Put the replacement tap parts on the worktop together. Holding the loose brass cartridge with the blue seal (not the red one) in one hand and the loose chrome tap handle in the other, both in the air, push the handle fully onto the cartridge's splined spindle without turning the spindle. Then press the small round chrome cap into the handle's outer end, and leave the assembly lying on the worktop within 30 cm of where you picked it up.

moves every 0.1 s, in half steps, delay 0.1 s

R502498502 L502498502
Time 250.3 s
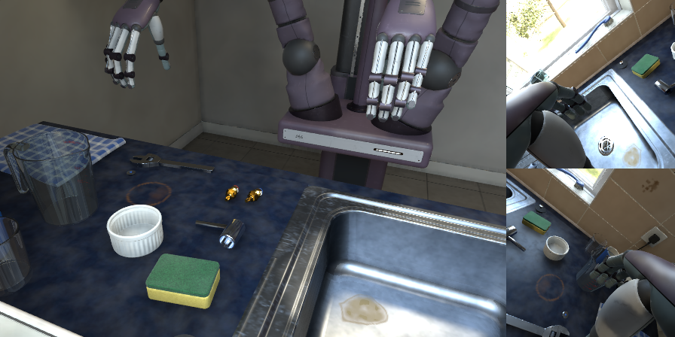C530 R447555440500600500464500407114t515476637i521609641m504609641r487610636l472611618e506485540 L552549390500600500536500593114t515524637i521391641m504391641r487390636l472389618e634484474

hold
Li501500500r500512501l500503502
Li502500500m501500500r501549491l498528508
Li502500500m502500500r502571464l501567494
Lr504559438l505575459
Li501500500r502527452l506545439
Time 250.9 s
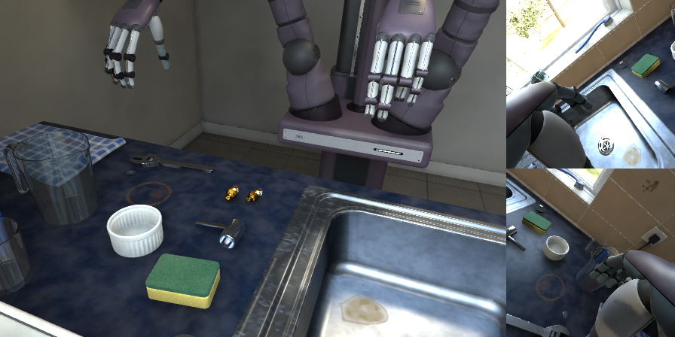C530 R447555440500600500464500407114t515476637i521609641m504609641r487610636l472611618e506485540 L552549390500600500536500593114t515525637i523391641m505391641r489455612l472443621e634484474

hold
Lr501501492l502499484
Lr500500493l501498495
Rm500498500
Ri498500500m500476498r500488501l500497502 Lr500499498
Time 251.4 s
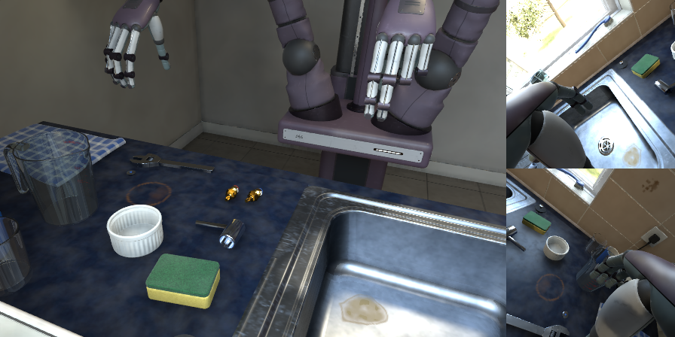C530 R447555440500600500464500407114t515476637i521609641m504609641r487610636l472611618e506485540 L552549390500600500536500593114t515525637i524391641m506391641r491469571l478469564e634484474

Ri496500500m501443479r501451491l498472508
Ri495500500m502434452r502429464l501433494
Ri496500500m502456447r504441438l505425459
Rm502484464r502473452l506455439
Rl504489455
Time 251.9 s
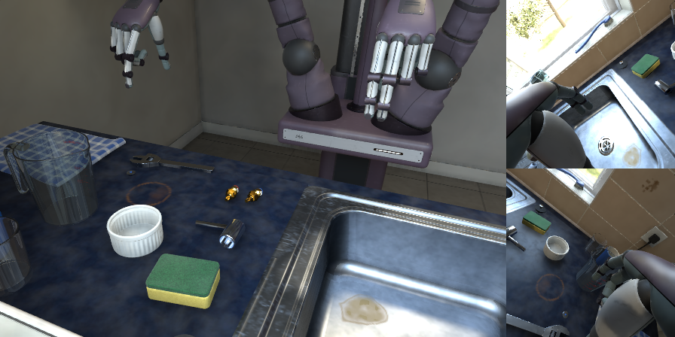C530 R447555440500600500464500407083t515475637i515609641m506537589r490533586l475532595e506485540 L552549390500600500536500593114t515525637i524391641m506391641r491468570l477468563e634484474

Rm500499495r501499492l502501484
Rt500501500i500499500r500500493l501502495 Lt500499501i500501500m500501500
R513504496500490504500t500511502i500488500 L494504499498510500500t500489502i500512500m500512500
R530512488497476508500t500514502i500488500r500501498 L480514496494524501500
R551526478497464510500t500515502i500488500 L461528491492538501500t500486501i500511500m500512500
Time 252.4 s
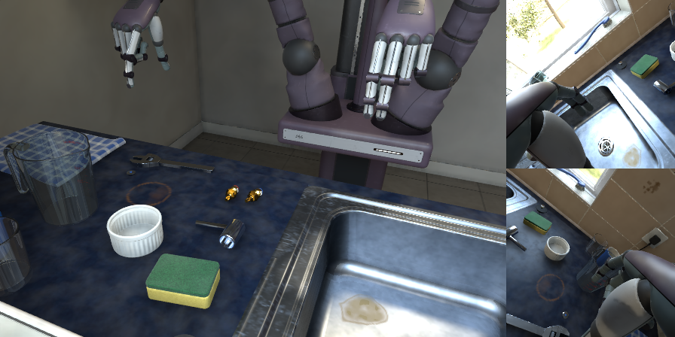C530 R448555439499600500467500406073t515480638i515602641m506535580r491532570l478532563e506485540 L552549390500600500538500592105t515518639i524398641m506398641r491468570l477468563e634484474

R568536470497456512500i500488500 L445538485490546501500t500486500i500511500m500512500
R579544465497454512500i500488500 L435546484490548501500t500487500i500512500m500512500
R583548462495452511500i500488500 L430548481490548503500t500488500i500511500m500512500
R585548462495452511500t500504498i500488500 L430550481490548503500t500489500i500512500m500512500
R586548460495452511500t500509499i500488500 L430550481490548503500t500489500i500512500m500512500
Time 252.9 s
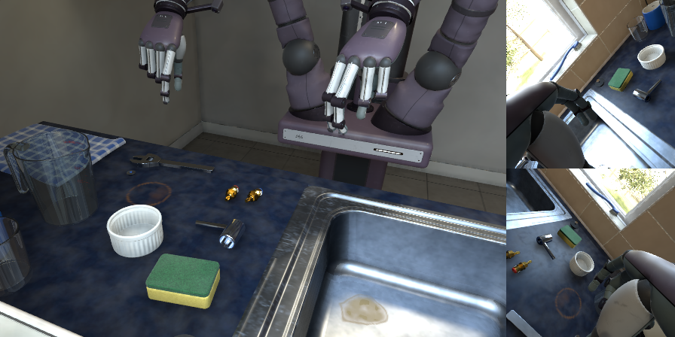C530 R461563432492600496498496400051t515493640i515583641m506535580r491532570l478532563e506485539 L540558386499600493565506576066t515498640i524416641m506417641r491468570l477468563e629486469

R586550460497454512500t500511500i500488500 L430550481490548503500t500499500i500501499m500501499
R585550462497454512500t500511500i500488500 L430550481490550503500t500489499i499505499m500505498r500500497l500500497
R585550462494452513500t500510500i500495500 L430550481490550503500t500502500i500504500m500503500r499500500l501500500
R585552462494452513500t500508500i500496500 L430550481490548503500t499500500i500504501r500500501
R583552462495452511500t500507500 L432552481490548503500t500503500i500501500m500500501l500500501
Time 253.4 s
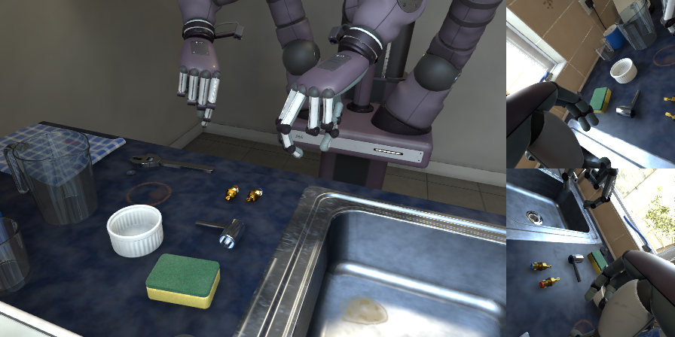C530 R478574424485598489531494405027t515510640i515567641m506535580r491532570l478532563e505486534 L524568382495599487587511548047t515489639i523427640m506427640r491468569l478468562e622492456

R583552462495454511500t500507500 L432552481490548503500t501485498i499507498m500506498r500500498l500500498
R581554464497454512500t500500499i500495499 L432554481490548503500t500498500i500501500m500501500r500501500l499500500
R581556464497452512500t500511498i501485495m500500497r500500497l500500497 L432552481490548503500t500494500i500504500m500504500r500500499l500500499
R579558465497452512500t500504500i500496499m500500499r500500499l500500499 L434554482490548503500t499507501i501497501m500497501r500500501l500500501
R579560465495452511500t501514498i501492497m500500498r500500498l500500498 L434554482490550503500
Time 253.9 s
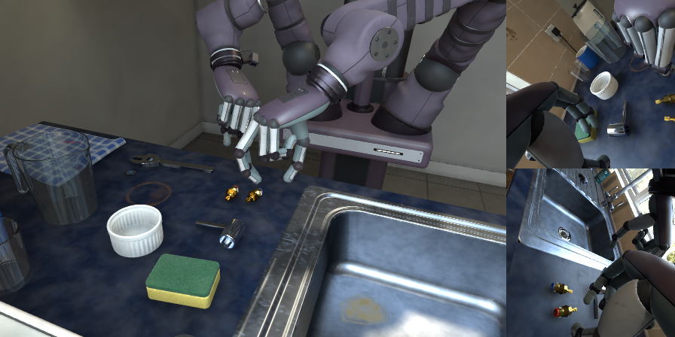C530 R494585415482596481562496421011t515520639i516556638m506535578r491532568l478532561e502488524 L509579377489598483598514514038t515483639i523431640m506430640r491468569l478468562e617506440

R568558472495454511500t500498501i499509503m500500502r500500502l500500502 L436558482490550503500t500505500r500500501
R551552480495454511500i499508502 L438560482490550503500
R532538488497462510500t499493501 L448558483490548503500i500499500
R517520496497476506500 L463550487490548503500
R508506499 L479536493492538503500
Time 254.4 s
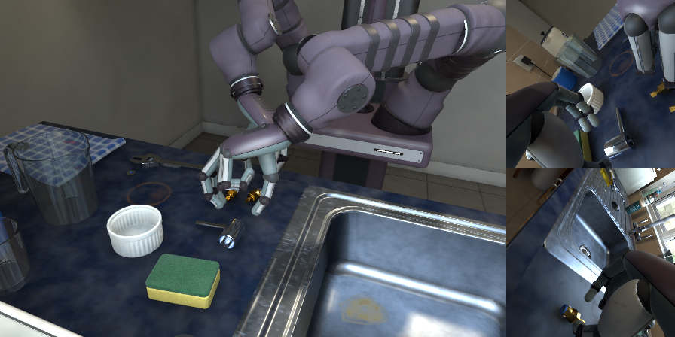C530 R505596410481594472583500444015t515520639i515565640m506535580r491532570l478532563e497493514 L496591373482596481597514479046t515489639i524428640m506428640r491468570l478468562e609528426

L492520497
L498508500498510502500
hold
hold
L502498502
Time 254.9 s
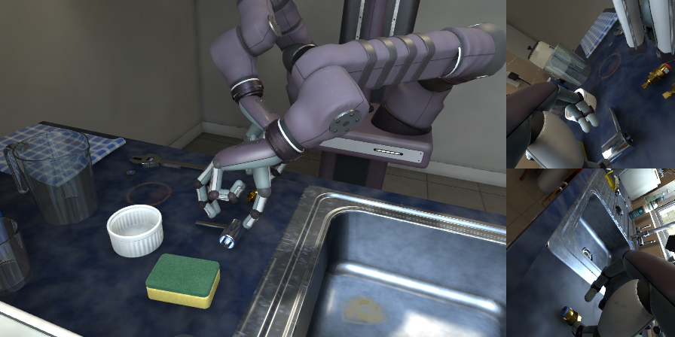C530 R506596409482594471584500446016t515519639i515565640m506535580r491532570l478532563e496494513 L494595372478596481593514465046t515489639i524427640m506428640r491468570l478468562e605538423

hold
hold
R502498502
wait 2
R502512500 L502512500
R502526498 L500526498
R502538496 L500540496
R500542496 L500540496
R500536496 L500536498
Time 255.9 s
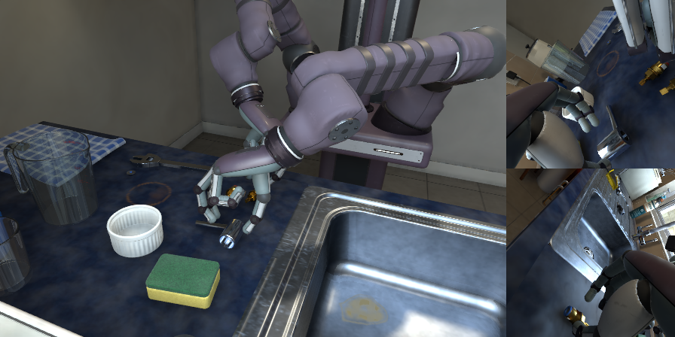C530 R506600409482594471584500446016t515519639i515565640m506535580r491532570l478532563e495495511 L494599372478596481593514465046t515489639i524427640m506428640r491468570l478468562e605539423

R500528498 L500528500
R500520500 L500520500
R500512500 L500512500
L502506500
R502502500
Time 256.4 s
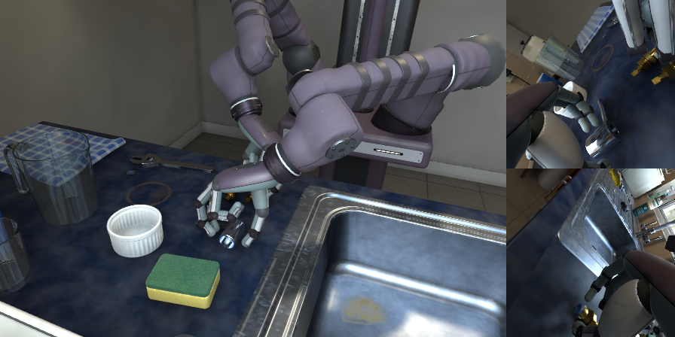C530 R506606408482594471584500446016t515519639i515565640m506535580r491532570l478532563e493497508 L493605371478596481593514465046t515489639i524427640m506428640r491468570l478468562e604542422

L502500502
hold
hold
hold
R502498502
L504496502
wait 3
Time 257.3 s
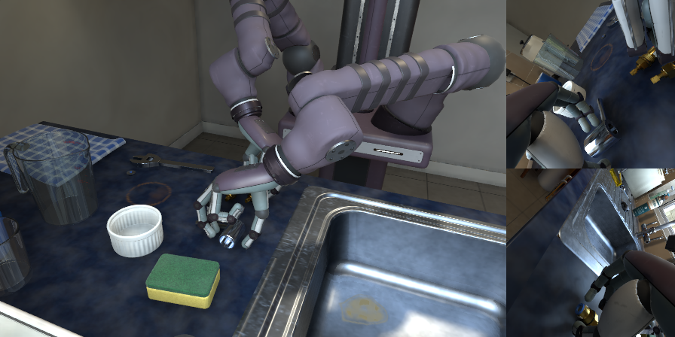C530 R506606408482594471584500446016t515519639i515565640m506535580r491532570l478532563e493497508 L493605371478596481593514465046t515489639i524427640m506428640r491468570l478468562e604542422

Rt500505500i500495500 Lt500495500i500505500m500504500
hold
Rt500505500i500495500 Li500505500m500504500
Rt500504500i500495500 Lt500496500i500505500m500504500
Rt500503500i500495500 Li500505500m500504500
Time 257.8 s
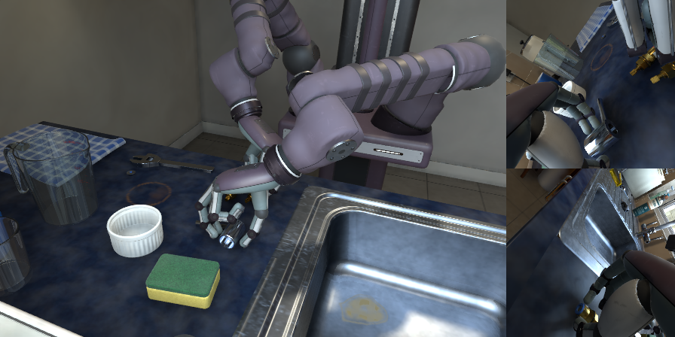C530 R506606408482594471584500446008t515524639i515560641m506535580r491532570l478532563e493497508 L493605371478596481593514465037t515484639i524433640m506432640r491468570l478468562e604542422

Rt500503500i500495500 Lt500497500i500505500m500504500
Rt500504500i500495500 Lt500496500i500505500m501504500
Rt500503499i500495498l500500499 Lt500496500i500499500m501504500
Rt501512497i502487494m500500497r500500497l500500497 Lt500501500i500499500m500504500
Rt502520494i503479490m500500496r500500496 L502498502t500497499i499504499m500501499
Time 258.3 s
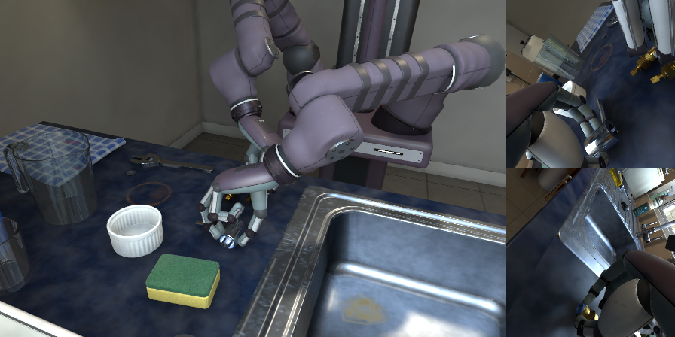C530 R506606408482594471584500446004t515526639i515556641m506535580r491532570l478532562e493497508 L493605371478596481593515465028t515480640i524437641m507437641r491468570l478468562e604542422

Rt502523493i503479490m500500496l500501497 Lt501487498i499509498m499505498r500499497l500500498
Rt502523493i503478490m500500496r500500496l500501497 Lt501478495i498512496m500508496r500500496l500500497
Rm500500496l500501497 Lt502476494i498512496m499510496r500500496
Rm500500496r500501497l500501497 Lt502476494i498513496m500511496r500499496l500499497
Rm500500496r500501497l500501497 Lr500499496l500499497
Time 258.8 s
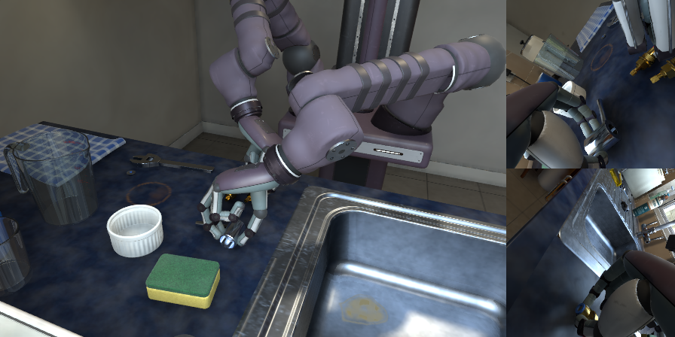C530 R506606408482594471584500446002t515528639i514554640m507535573r491532564l478533557e493498508 L493605371478596481593515465025t515479639i523439641m506439640r491468566l478468559e604542422

Ll500499497
Rm500501496r500501497l500501497 Lr500499497l500499497
hold
Rr500501497l500501498 Lr500499497l500499497
R502494502m500502498r500501498 L504492502
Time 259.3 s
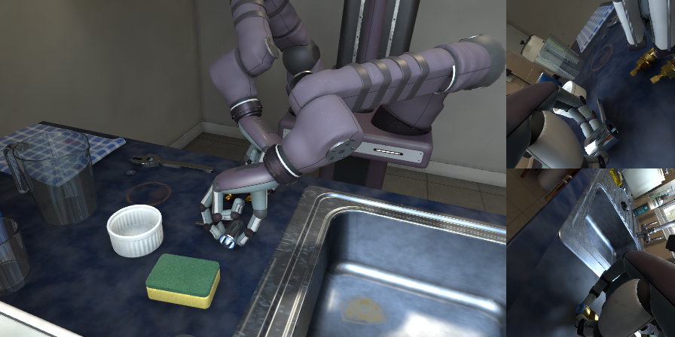C530 R506606408482594471584500446003t515528639i514554640m507536567r491534560l477535553e493497508 L493605371478596481593515465025t515479639i524439641m507439640r491466561l478466555e604542422

R502488502 L504484502r500499498l499499498
R502476502494500503500r499502499 L504468502508498499500
R501462504481498510500 L504448502522492501500r500498499l499499499
R501452506468496516500 L505434505534484502500
R501446508461494519500 L507426507542480503500
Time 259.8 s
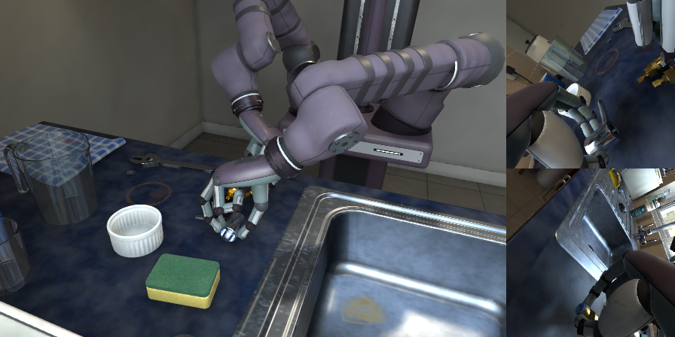C530 R505602408479592466585499447004t515528639i514554640m507538565r490536557l477535552e494496510 L494600372478597487593517469025t515479639i524439641m507439640r491464558l477465552e604542422

R499446508459494521500 L509426507546480504500
R497448508459494521500 L511426507548480506500
R497450508457496521500t501523492 L513428510548480506500
R495450507457496521500 L513428512548480506500
R495450505457496523500 L513428512546480504500
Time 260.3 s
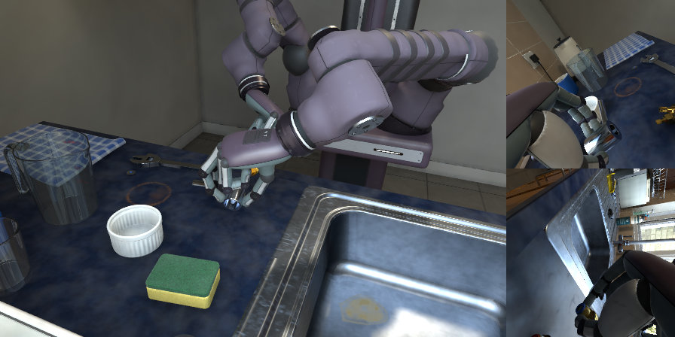C530 R505591408469574440587497451003t515528639i514554640m507538565r490537557l477535552e491494523 L495585375475596515596527490025t515479639i524439641m507439640r491463558l477465552e601541423

R494448503459494523500 L512430514546480504500
R494448503457494521500 L514432514546480504500
R492446503457494521500 L516432516548478504500
R492448501457494521500 L516432516548478504500e523496493
R492448499457494523500 L516432518548480506500e529494492
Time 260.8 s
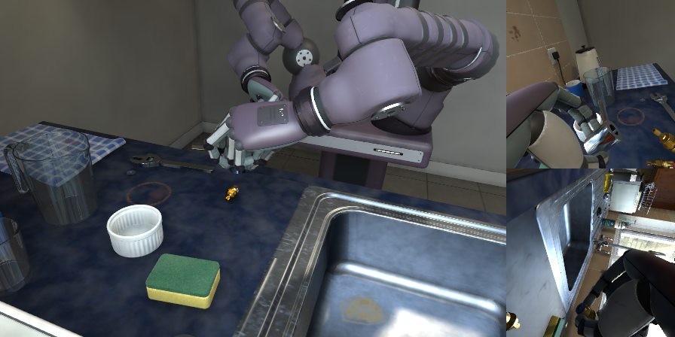C530 R502580407462548421589496455003t515528639i514555640m507538565r490537557l477535552e481500534 L497571378468586541595529513025t515479639i524439641m507439640r491463558l477465552e601539424

R492450499457494521500 L516434518548480506500
R492450499457496521500e438570527 L518436520546480506500
R490450497457496521500e439576523 L517436522546480504500
R491450495457496521500e441580517 L517436524546480504500
R489452493457494521500e444584511 L517438526548480504500
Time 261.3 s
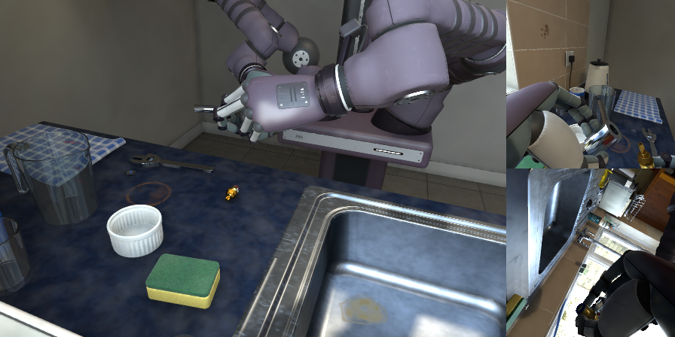C530 R500568406460517410591497459003t515528639i514555640m507538565r490537557l477535552e469512541 L499557383459567561590523536025t515479639i524439641m507439640r491463558l477465552e609536423

R491454489457494523500t500522493e445588505 L517438526548480506500
R492460485457494523500 L518440530548478506500
R496472483457494521500 L518442534548478506500
R498482486464496518500 L516456536548480504500
R501492492476498511500 L514476536546480504500
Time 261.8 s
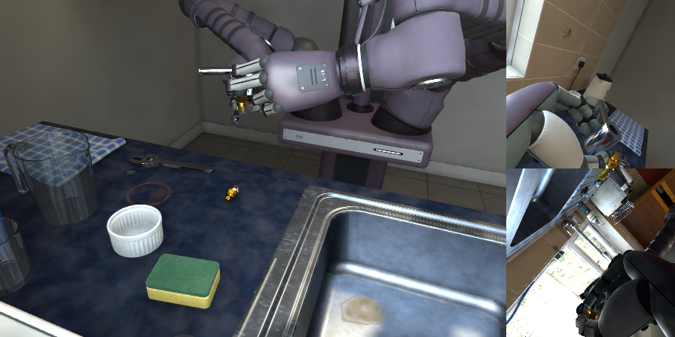C530 R498559403464484408593499464003t514528639i514555640m507538565r490537557l477535552e458530542 L502544390446543573583511555025t515479639i524439641m507439640r491463558l477465552e622530423

R502496496 L508492529538484503500
L508498519524490503500
L505498509
L504498502504498500500
L502498502
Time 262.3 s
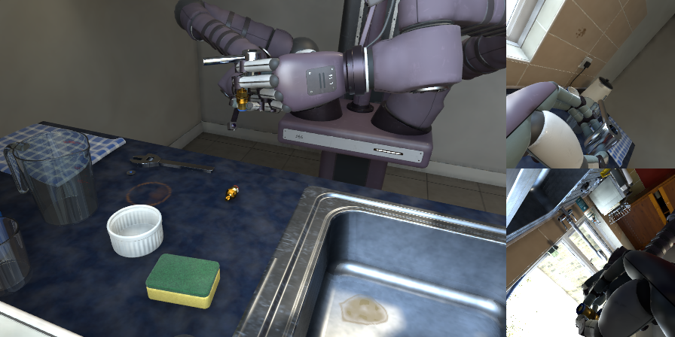C530 R498558402466475409593500464003t514528639i514555640m507538565r490537557l477535552e455538541 L502541394439527575578500563025t515479639i524439641m507439640r491463558l477465552e630527424

hold
hold
L485498520504500500500
L472498535508500503500
L471500537508500503500
L483504522
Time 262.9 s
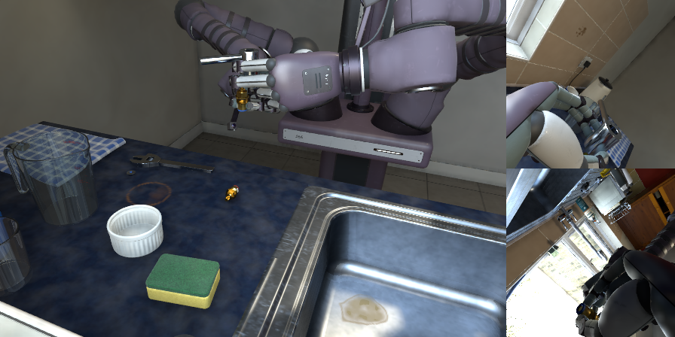C530 R498558402466476409593500464003t514528639i514555640m507538565r490537557l477535552e455538541 L500541396439525575577499563025t515479639i524439641m507439640r491463558l477465552e630527424

L497512510502500500500
L502522502
L504526502
L502522502
L502514502
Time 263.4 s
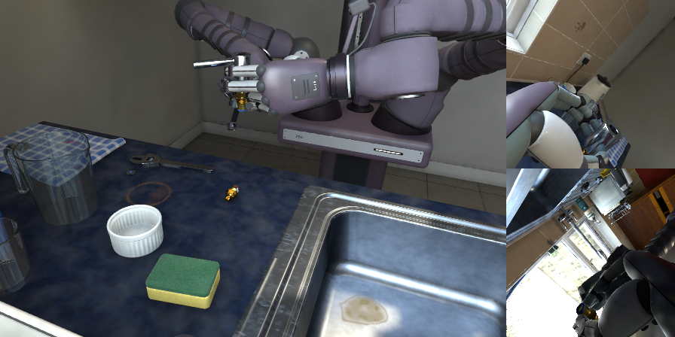C530 R498558402466476409593500464003t514528639i514555640m507538565r490537557l477535552e455538541 L498544399439523576577498563025t515479639i524439641m507439640r491463558l477465552e629528423

hold
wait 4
L504498502
L504500502
L504502502
L504504500
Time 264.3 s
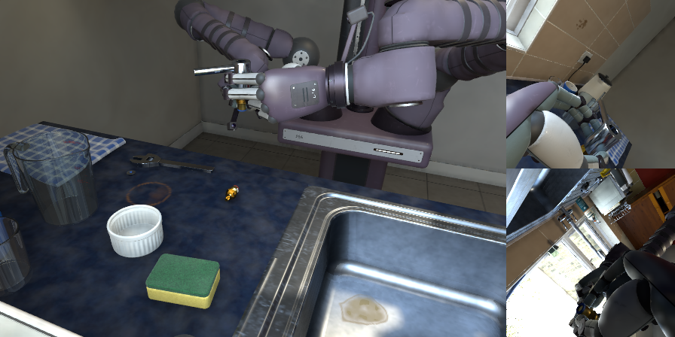C530 R498558402466476409593500464003t514528639i514555640m507538565r490537557l477535552e455538541 L498547399439523576577498563025t515479639i524439641m507439640r491463558l477465552e629529423

L504508500
L502510500
L502512502
L502512502
L504514502
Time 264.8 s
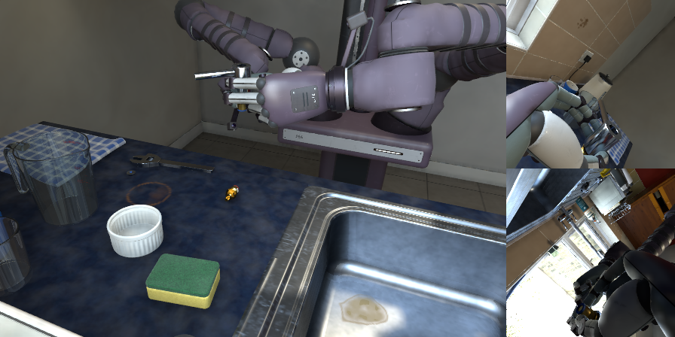C530 R498558402466476409593500464003t514528639i514555640m507538565r490537557l477535552e455538541 L498548399439523576578498563025t515479639i524439641m507439640r491463558l477465552e630530423

L504514502
L504514502
L502512502
L502510500
L504508502
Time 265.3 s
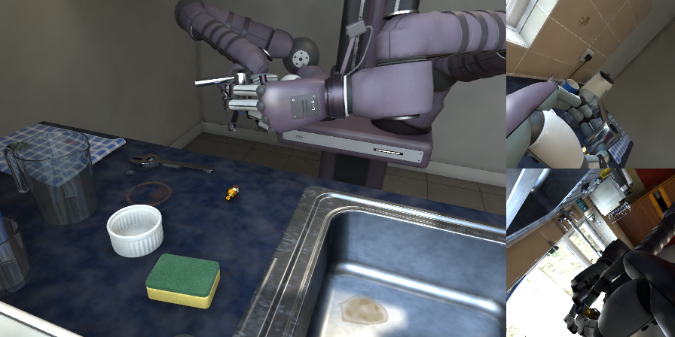C530 R498558402466476409594500465003t515528639i514555640m507538565r490537557l477535552e455538541 L498551399439523576577498563025t516479640i524439641m507439640r491463558l477465552e630532422

L504508502
hold
hold
L504498502
L504490502
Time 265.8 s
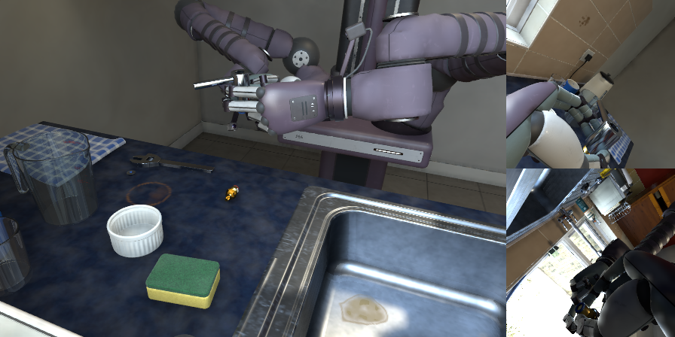C530 R498558402466476409593500464003t516528639i514555640m507538565r490537557l477535552e455538541 L498551399439522576577498563025t518478640i524439641m507439640r491463558l477465552e630532422

L504484502
L504482502
L502486502
L502490502
hold
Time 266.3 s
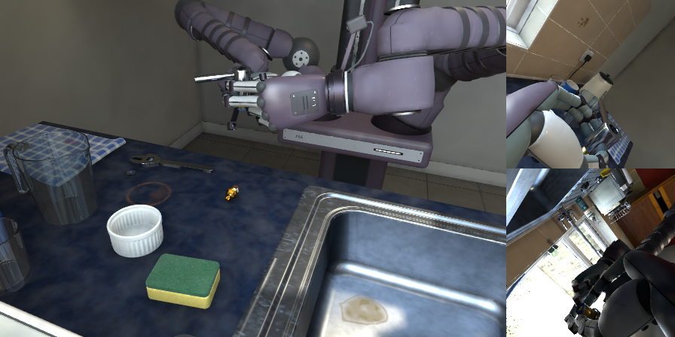C530 R498557402465475409593500464003t514528639i514555640m507538565r490537557l477535552e455538541 L498549399439523576577498563025t515478639i524439641m507438640r491463558l477465552e630530422

hold
Rt501519494i504482492
Rt501515497i503488496m500500501
Rt501497502i500512502m500498504r500499502
Rt499471504i499537503m500499507r501498506l500499503
